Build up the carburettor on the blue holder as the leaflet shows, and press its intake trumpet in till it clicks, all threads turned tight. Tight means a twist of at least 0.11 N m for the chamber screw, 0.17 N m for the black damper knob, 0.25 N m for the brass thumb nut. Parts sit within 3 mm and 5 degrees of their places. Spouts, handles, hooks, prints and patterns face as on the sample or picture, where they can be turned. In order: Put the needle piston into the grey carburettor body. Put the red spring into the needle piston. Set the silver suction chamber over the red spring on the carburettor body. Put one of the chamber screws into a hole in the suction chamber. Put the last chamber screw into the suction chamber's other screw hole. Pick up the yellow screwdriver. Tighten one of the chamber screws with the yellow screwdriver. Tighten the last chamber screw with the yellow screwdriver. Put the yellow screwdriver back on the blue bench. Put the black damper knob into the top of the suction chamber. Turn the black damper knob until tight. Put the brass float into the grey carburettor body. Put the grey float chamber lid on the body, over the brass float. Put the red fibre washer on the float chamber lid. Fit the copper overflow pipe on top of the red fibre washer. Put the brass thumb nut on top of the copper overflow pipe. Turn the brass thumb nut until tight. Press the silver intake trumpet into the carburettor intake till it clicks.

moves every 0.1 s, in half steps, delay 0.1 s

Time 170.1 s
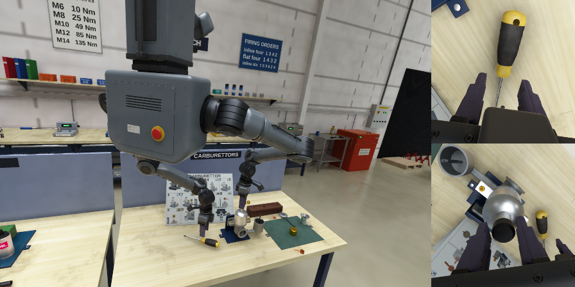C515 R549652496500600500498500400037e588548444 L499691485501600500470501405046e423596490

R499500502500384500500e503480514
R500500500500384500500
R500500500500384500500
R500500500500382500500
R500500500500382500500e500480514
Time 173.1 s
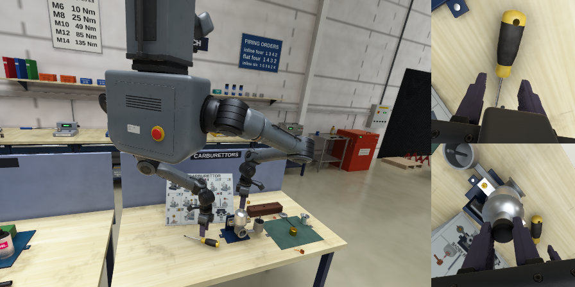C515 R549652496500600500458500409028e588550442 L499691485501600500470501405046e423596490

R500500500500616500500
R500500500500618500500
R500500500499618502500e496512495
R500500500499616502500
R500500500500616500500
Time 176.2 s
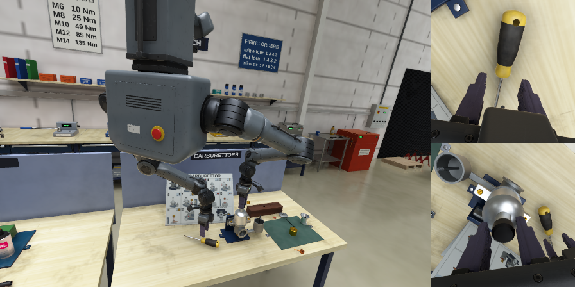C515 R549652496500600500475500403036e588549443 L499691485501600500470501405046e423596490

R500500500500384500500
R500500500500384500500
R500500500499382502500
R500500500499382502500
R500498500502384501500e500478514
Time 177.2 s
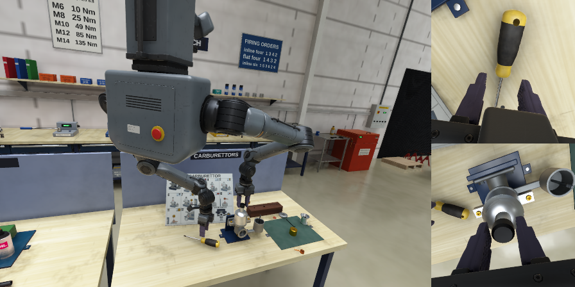C515 R549652496500600500591500541036e588539450 L499691485501600500470501405046e423596490

R500500500500384500464
R500498500500384500500
R498500499500410500500
R499500502500456500500
R500500500500516500500
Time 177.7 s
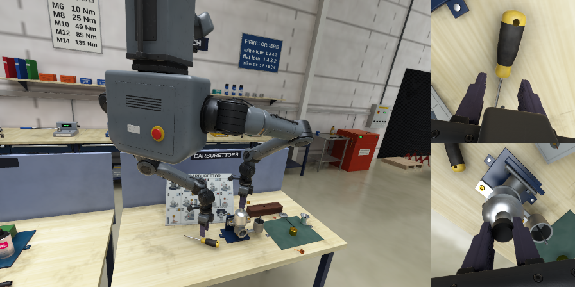C515 R549652496500600500529500596028e587534454 L499691485501600500470501405046e423596490

R500500500500574500500
R500500500500606500500e503516488
R500500500500616500500
R500500500500618500500
R500500500500618500500
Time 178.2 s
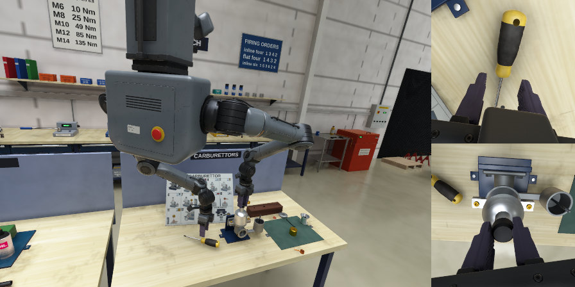C515 R549652496500600500594500534028e588539450 L499691485501600500470501405046e423596490

R500500500500616500500
R500500500500616500500e500514488
R500500500500618500500
R500500500500618500500
R500500500500616500500
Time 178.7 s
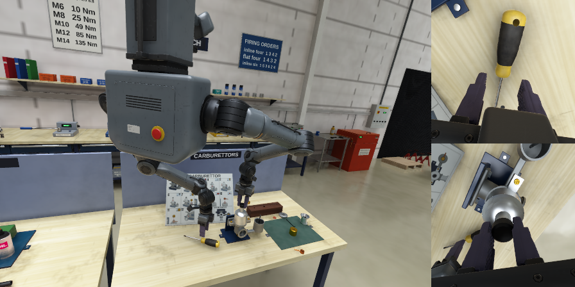C515 R549652496500600500571500430028e588544446 L499691485501600500470501405046e423596490

R500500500501616498500
R500500500501616498500e498514492
R500500500500618500500
R500500500500618500500
R500500500500618500500
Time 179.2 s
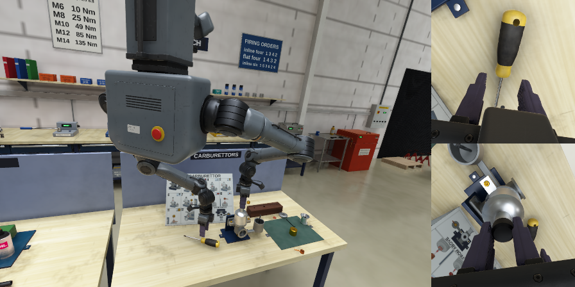C515 R549652496500600500468500405028e588549443 L499691485501600500470501405046e423596490

R500500500500616500500e497514493
R500500500500616500500
R500500500500616500500
R500500500500618500500
R500500500500618500500e496510495
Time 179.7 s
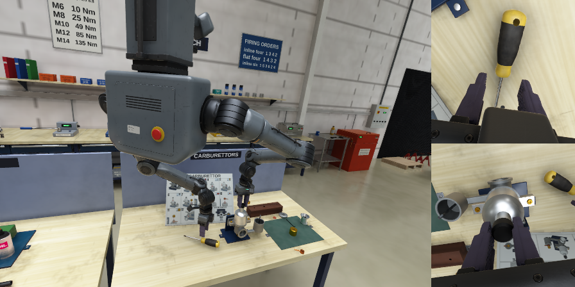C515 R549652496500600500401500487028e587554440 L499691485501600500470501405046e423596490

R500500500500616500500
R500500500500590500500
R500500500500544500500
hold
hold
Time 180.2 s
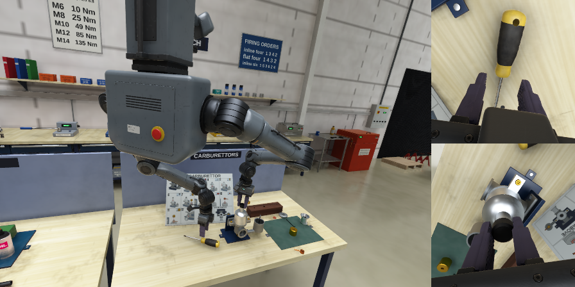C515 R549652496500600500413500549028e586556439 L499691485501600500470501405046e423596490

hold
hold
R500502500
hold
hold
R500502500500500500510
R500502500500500500508
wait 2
R500500500500472500500
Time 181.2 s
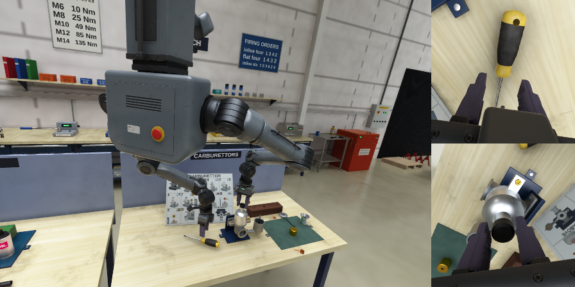C515 R549652496500600500413500549036e586556439 L499691485501600500470501405046e423596490

R500500500500426500500
R500500500500394500500
R500500500500384500500e504482512
R500500500500382500500
R500500500500384500500
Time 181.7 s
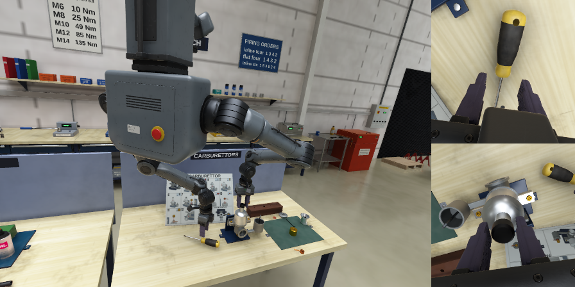C515 R549652496500600500409500459036e587552441 L499691485501600500470501405046e423596490

R500500500500384500500
R500500500500382500500e503480514
R500500500500382500500
R499498502500384500500
R500500500500384500500
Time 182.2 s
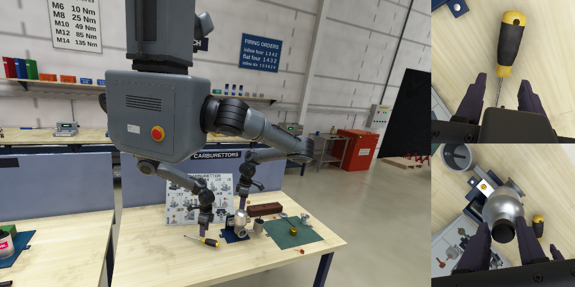C515 R549652496500600500497500400036e588548444 L499691485501600500470501405046e423596490

R500500500500382500500
R498500499500382500500e502480516
R499500502500382500500
R502498501500384500500
R500498500499384502500
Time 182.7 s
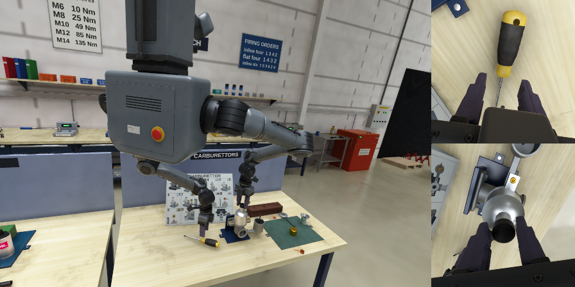C515 R549652496500600500589500454036e588543448 L499691485501600500470501405046e423596490

R501500498500384500500e500476514
R500502500500382500500
R500500500500382500500
R500500500500384500500
R500500500500384500464
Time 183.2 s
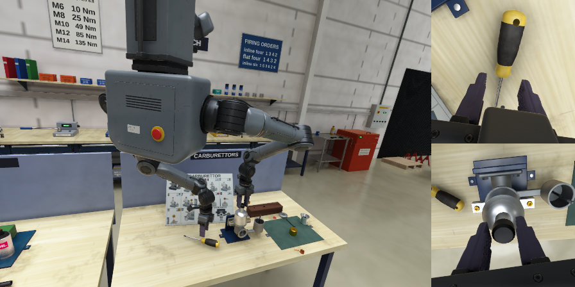C515 R549652496501600500573500568036e588538452 L499691485501600500470501405046e423596490

R499500502499384502500e497474519
R500498500499410502500
R500498500500456500500
R500500500500516500500
R500500500500574500500
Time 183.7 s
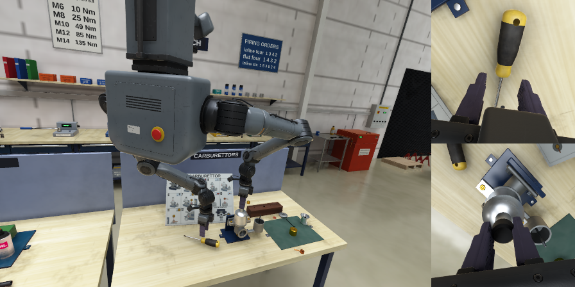C515 R549652496500600500536500593028e587535455 L499691485501600500470501405046e423596490

R500500500500608500500
R500500500500616500500
R500500500500616500500
R500500500500618500500e501516487
R500500500500618500500
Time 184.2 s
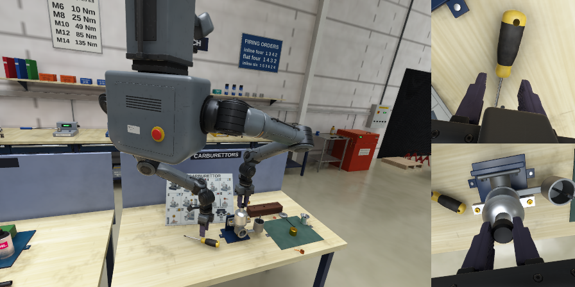C515 R549652496500600500600500501028e588540450 L499691485501600500470501405046e423596490

R500500500500616500500
R500500500500616500500
R500500500500618500500
R500500500498618499500e498514492
R498500499498616499500
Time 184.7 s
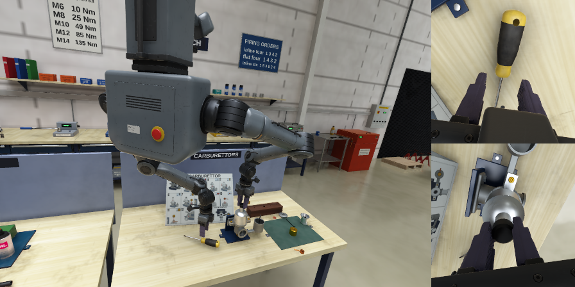C515 R549652496500600500544500410028e588546446 L499691485501600500470501405046e423596490

R498500499498616499500
R498500499498618499500
R498500499498618499500e497514493
R500500500498616499500
R499500502500616500500
